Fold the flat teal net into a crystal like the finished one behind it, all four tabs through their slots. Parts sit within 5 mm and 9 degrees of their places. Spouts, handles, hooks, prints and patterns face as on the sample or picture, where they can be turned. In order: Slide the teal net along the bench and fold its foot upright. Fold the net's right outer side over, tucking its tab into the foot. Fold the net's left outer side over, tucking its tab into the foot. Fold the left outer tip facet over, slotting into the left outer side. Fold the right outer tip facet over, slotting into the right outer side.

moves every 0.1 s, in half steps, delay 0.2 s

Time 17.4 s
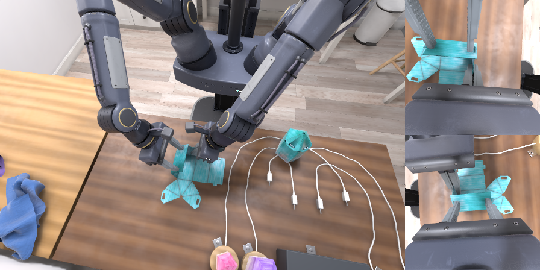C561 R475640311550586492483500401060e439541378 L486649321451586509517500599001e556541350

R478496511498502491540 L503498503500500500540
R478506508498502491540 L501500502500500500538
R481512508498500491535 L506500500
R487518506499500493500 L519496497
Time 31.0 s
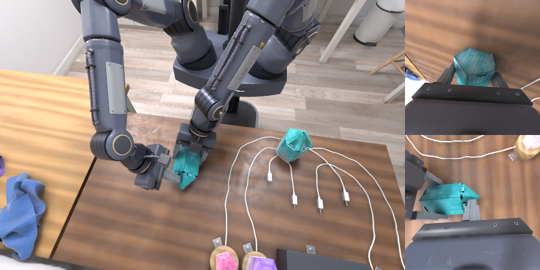C561 R475642295549587491482500402000e444550367 L480650314466589469594531484076e538536363

hold
R499506508
R499506508
hold
R498504507 L499498496498500501527
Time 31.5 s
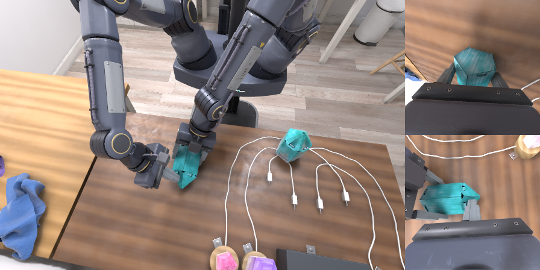C561 R474642296550586490482499402000e443550368 L480650314466589469594530483076e538536363

R493496501
R485484495501498502540
R475464492500498500540
R464450494500500500540
R457446502500500500540 L503498503
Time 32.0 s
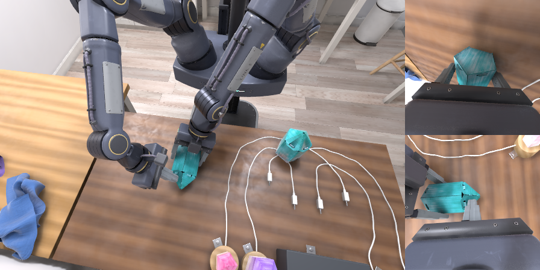C561 R473641295550586491482500402000e442550368 L480650313465588469594531483089e539536363

R457448508500500500540 L504494505
R458450509500500500540 L509478508
R465460511500500500534 L517456514
R472470511 L528432518
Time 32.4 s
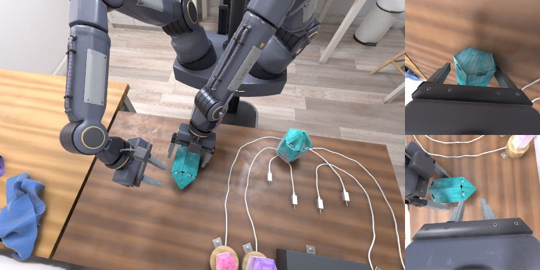C561 R464631295550586491483500402046e440547371 L480649313465588468594531483103e539536363

R481480511 L537416521
R490488506 L540418516
R497494503 L538430510
R501498502 L528456505
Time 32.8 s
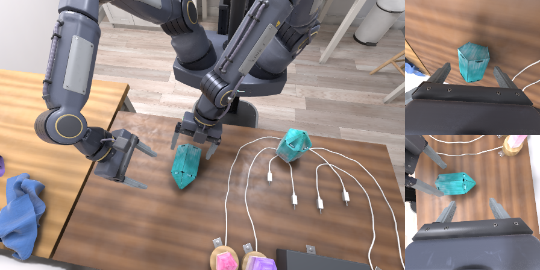C561 R458624297550586491483500402080e438545375 L485637317465588468594531483103e548528369

L515476503
L507490502
L503496500
hold
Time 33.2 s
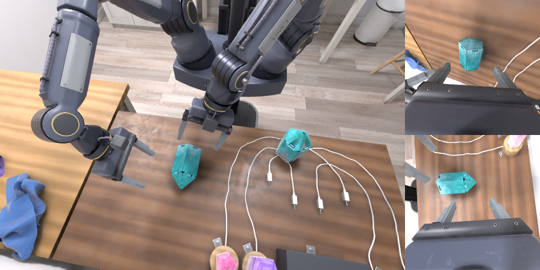C561 R457624297550586491483500402080e438545375 L491626318465588468594531483103e558523374

hold
hold
hold
hold
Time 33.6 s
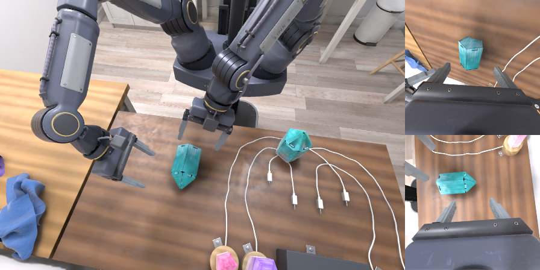C561 R457624297550586491483500402080e438545375 L491626318465588468594531483103e558523374

hold
hold
hold
hold
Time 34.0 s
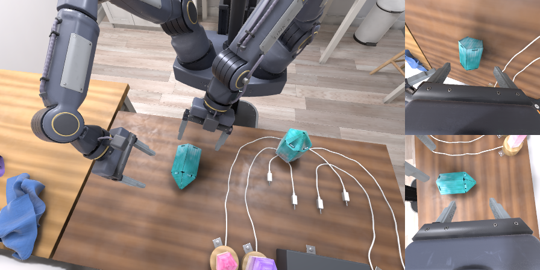C561 R457624297550586491483500402080e438545375 L491626318465588468594531483103e558523374

done
